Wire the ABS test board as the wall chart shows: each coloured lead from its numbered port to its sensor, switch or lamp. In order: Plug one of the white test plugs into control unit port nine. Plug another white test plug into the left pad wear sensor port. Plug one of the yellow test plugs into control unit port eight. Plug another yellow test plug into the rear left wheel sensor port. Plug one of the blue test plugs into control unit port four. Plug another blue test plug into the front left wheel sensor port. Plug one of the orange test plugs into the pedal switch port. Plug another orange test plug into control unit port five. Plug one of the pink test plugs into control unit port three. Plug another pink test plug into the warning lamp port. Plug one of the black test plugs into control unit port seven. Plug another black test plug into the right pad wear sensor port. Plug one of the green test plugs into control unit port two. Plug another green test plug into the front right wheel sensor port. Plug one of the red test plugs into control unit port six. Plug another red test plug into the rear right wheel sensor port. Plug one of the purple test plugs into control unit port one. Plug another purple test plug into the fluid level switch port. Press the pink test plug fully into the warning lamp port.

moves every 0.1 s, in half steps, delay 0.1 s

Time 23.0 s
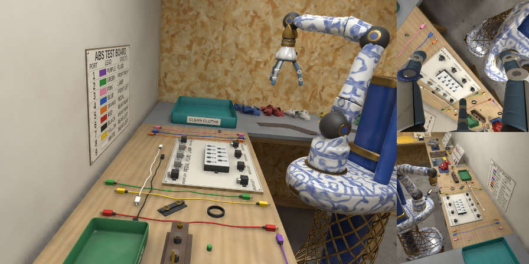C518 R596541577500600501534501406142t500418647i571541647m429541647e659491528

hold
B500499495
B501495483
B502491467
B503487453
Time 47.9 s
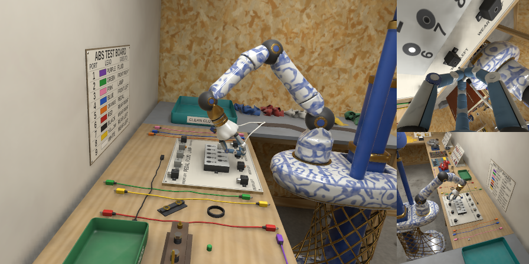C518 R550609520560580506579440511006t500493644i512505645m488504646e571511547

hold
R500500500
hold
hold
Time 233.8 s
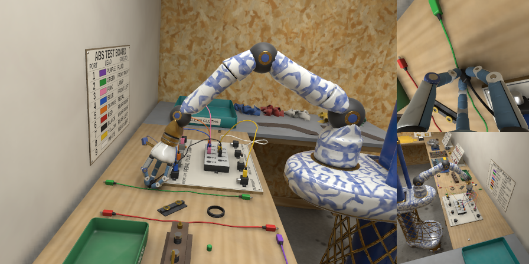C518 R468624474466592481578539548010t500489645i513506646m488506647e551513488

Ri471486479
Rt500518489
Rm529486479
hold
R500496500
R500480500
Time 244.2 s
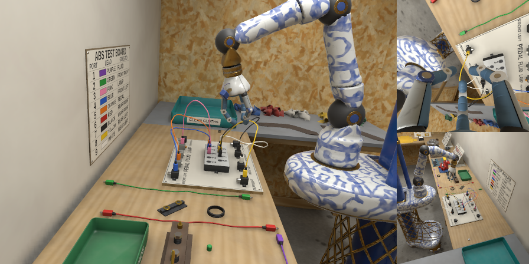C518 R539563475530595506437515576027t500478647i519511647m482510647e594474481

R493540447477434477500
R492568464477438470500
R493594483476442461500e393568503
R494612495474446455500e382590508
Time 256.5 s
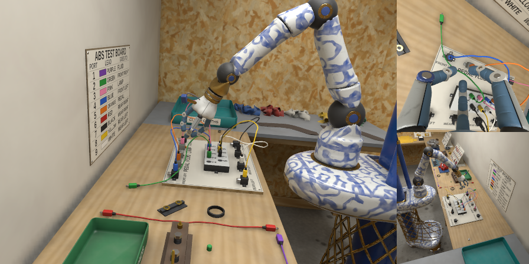C518 R492583493452587508521503598027t500478647i519510647m482510647e586478487

R415502456440538519500
R416502455440538514500
R417508457437536511500
R423518458436536509500
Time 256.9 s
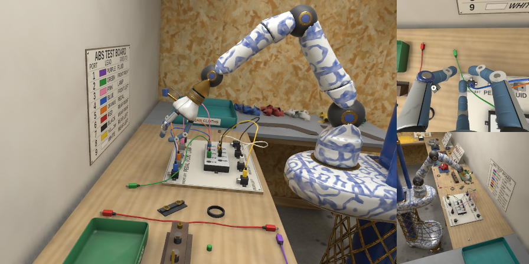C518 R474584483443581486545545577027t500478647i519510647m482510647e576486497

R438546470437534507500
R460584481441530502500
R477604491451522502500
R485604496466514504500
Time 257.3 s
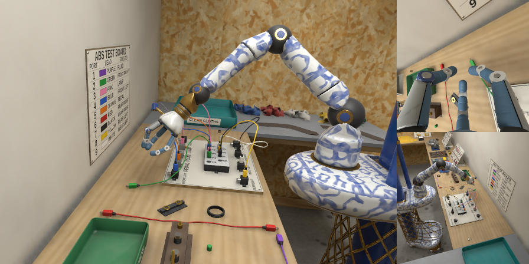C518 R464599478437571468558570541027t500478647i519510647m482510647e565504517

R489590495479508502500
R490576492
R491558494
R495540496
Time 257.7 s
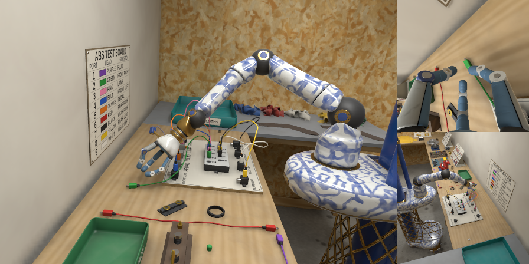C518 R461615476435567464559574532027t500478647i519510647m482510647e559521525

R498522497
R499508498
hold
hold
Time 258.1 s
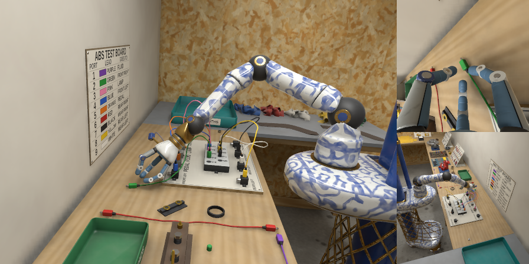C518 R461618476435567464559574532027t500478647i519510647m482510647e558524526

hold
hold
hold
hold
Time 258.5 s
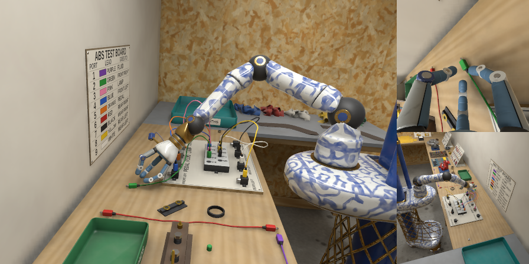C518 R461618476435567464559574532027t500478647i519510647m482510647e559524526

hold
R495504496500502500500
R488512493
R480518489500502500500
R475520488500504500500
R477520487
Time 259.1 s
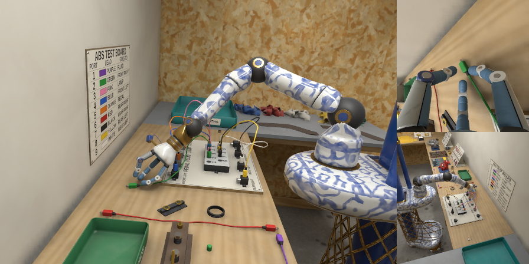C518 R458621474435567465559574531027t500478647i519510647m482510647e555528522

R480516489501502502500
R486512493
R492506496
R496504498i500501500
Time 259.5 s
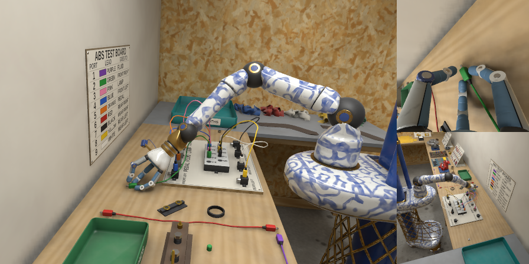C518 R454624472434567466559574531025t500478647i518509646m482509646e553531520

Ri500502500m499502500
hold
Rm498503501
Rt500503500i498501501m502501501
Rt500505500i497500501m503500501
Rt500505500i496499501m504499501
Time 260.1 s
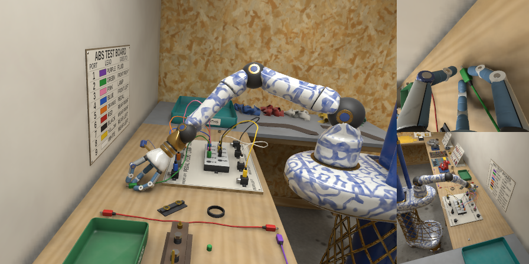C518 R453624472434567466559574531023t500480647i518509646m483509646e553531519

Rt500505500i495499500m505499500
Rt500505500i495499500m505498500
Rt500505500i499501500m501501500
Rt500505500
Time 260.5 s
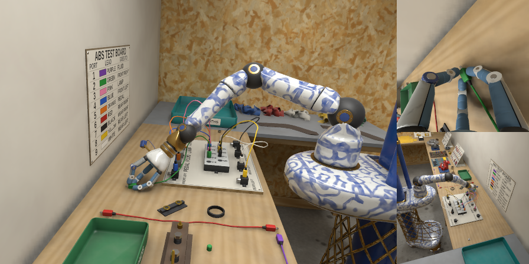C518 R453625472434567466559574531014t500486647i515507647m486506647e553531519

Rt500504498i491497496m509496496
Rt500511493i481491489m519491489
Rt500518487i472485480m528485480
Rt500518488i471485479m529486479
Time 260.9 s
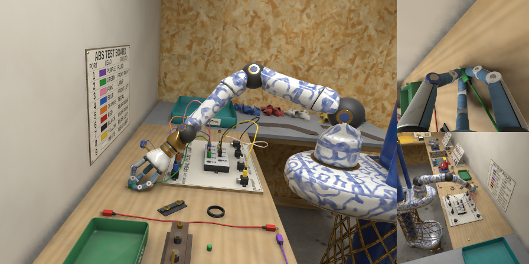C518 R453625472434567466559574531008t500492644i513505646m487505646e553531519

Rt500515490i471487479
Rt500514491
Ri470488479
Rm528488480
